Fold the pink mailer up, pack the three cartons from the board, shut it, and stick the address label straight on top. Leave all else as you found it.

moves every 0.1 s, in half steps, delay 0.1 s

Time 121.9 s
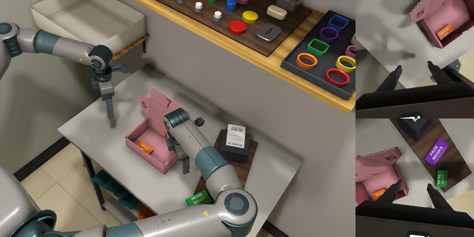C551 R522756402511599504532500405088e545680321 L440750462498600496537497407090e358677476

R630504476500540498500
R628504478500542498500
R628502478500542498500e502500484
R622502479500540498500 Le506494499
R587500485500528498500
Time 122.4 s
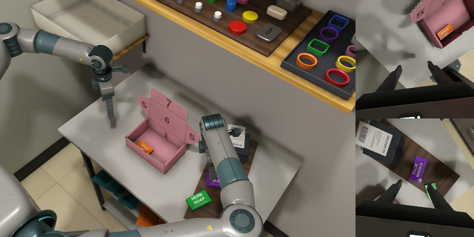C551 R550758397511599500502499400088e547682313 L441751462498600496537497407090e358677476

R543498492
hold
hold
hold
hold
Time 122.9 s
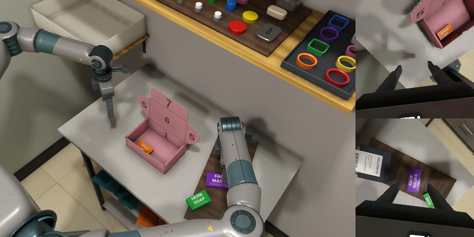C551 R561758395512599498489500401088e547681312 L441751462498600496537497407090e358676476

hold
R496496501
R496496503
hold
hold
hold
